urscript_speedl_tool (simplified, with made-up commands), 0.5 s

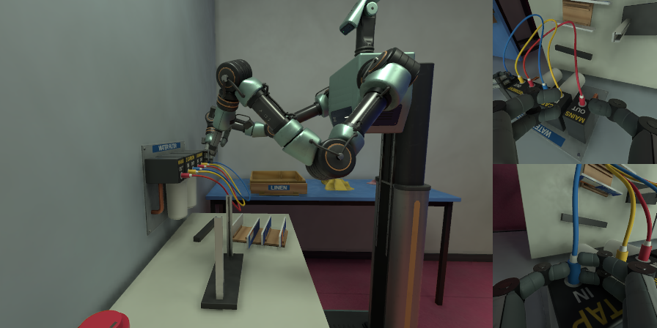R -179 143 1143, -3 91 -42, 2 -42 -91, 7, tips 0 -14 129, 12 10 132, -12 11 131. L -92 48 741, -27 81 51, -21 47 -86, 31, tips 0 24 129, 12 -24 131, -12 -24 130. Base. Camera 408, 0 13 99, 100 1 0

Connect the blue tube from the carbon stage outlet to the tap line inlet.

right: speedl(in_tool([0.000, 0.000, 0.000, 0.00, 0.00, 0.00]), a=5)
right: rq_move(187)
right: set_thumb([0.000, -0.053, 0.019])
right: set_index([0.000, 0.058, 0.012])
right: set_middle([0.000, 0.053, 0.012])
left: speedl(in_tool([0.000, 0.000, 0.000, 0.00, 0.00, 0.00]), a=5)
left: rq_move(192)
left: set_thumb([0.000, 0.000, 0.000])
left: set_index([0.000, 0.000, 0.000])
left: set_middle([0.000, 0.000, 0.000])
set_base([-0.001, 0.000, 0.000])
